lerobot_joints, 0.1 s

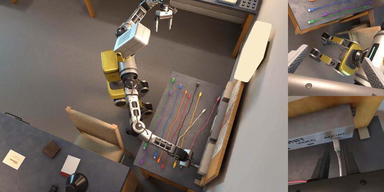R joints 79 93 -99 62 103 -35 -3, 380 -750 104, 52 -30 -80, -52 -86 -1, 26. L joints 105 43 -55 94 136 -107 14, 337 130 464, -20 -53 -82, -84 -34 43, 110. Torso joints 386. Base. Camera 133 -1011 1823, 0 43 -90, 98 -15 -8
{"right_j1.pos": 78.6, "right_j2.pos": 93.4, "right_j3.pos": -99.3, "right_j4.pos": 62.2, "right_j5.pos": 103.1, "right_j6.pos": -35.3, "right_j7.pos": -3.1, "right_grip.pos": 23, "left_j1.pos": 105.5, "left_j2.pos": 42.9, "left_j3.pos": -54.8, "left_j4.pos": 93.7, "left_j5.pos": 136.0, "left_j6.pos": -107.0, "left_j7.pos": 14.2, "left_grip.pos": 100, "t1.pos": 386.4, "forward.pos": 0.0, "left.pos": 0.0, "turn_left.pos": 0.0}

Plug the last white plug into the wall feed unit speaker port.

{"right_j1.pos": 81.9, "right_j2.pos": 101.7, "right_j3.pos": -97.6, "right_j4.pos": 72.2, "right_j5.pos": 105.3, "right_j6.pos": -40.2, "right_j7.pos": -8.7, "right_grip.pos": 23, "left_j1.pos": 105.5, "left_j2.pos": 42.8, "left_j3.pos": -54.8, "left_j4.pos": 93.6, "left_j5.pos": 136.0, "left_j6.pos": -107.0, "left_j7.pos": 14.2, "left_grip.pos": 100, "t1.pos": 386.2, "forward.pos": 0.0, "left.pos": 0.0, "turn_left.pos": 0.0}
